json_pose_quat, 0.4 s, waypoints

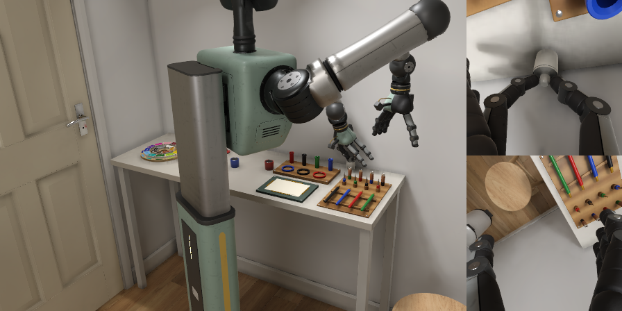R 523 -156 274, 0 0 -100, 0 100 0, 126, tips 0 -75 145, 23 74 147, 0 74 147, -23 74 147. L 642 184 56, 36 -2 -93, -12 99 -7, 13, tips 0 16 145, 23 -91 138, 0 -14 147, -23 -91 138. Base. Camera -577 -1132 797, 42 83 -38, 88 -47 -6
{"right": {"position": [0.523, -0.156, 0.274], "rotation": [0.001, 0.000, 1.000, 0.002], "gripper": 0.126, "thumb": [0.000, -0.075, 0.145], "index": [0.023, 0.074, 0.147], "middle": [0.000, 0.074, 0.147], "ring": [-0.023, 0.074, 0.147]}, "left": {"position": [0.642, 0.184, 0.056], "rotation": [0.182, -0.066, 0.981, -0.024], "gripper": 0.013, "thumb": [0.000, 0.016, 0.145], "index": [0.023, -0.091, 0.138], "middle": [0.000, -0.014, 0.147], "ring": [-0.023, -0.091, 0.138]}, "base": [0.000, 0.000, 0.000]}

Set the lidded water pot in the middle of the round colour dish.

{"left": {"position": [0.642, 0.184, 0.071], "rotation": [0.185, -0.065, 0.980, -0.022], "gripper": 0.030, "thumb": [0.000, 0.026, 0.145], "index": [0.023, -0.098, 0.133], "middle": [0.000, -0.024, 0.147], "ring": [-0.023, -0.098, 0.133]}}
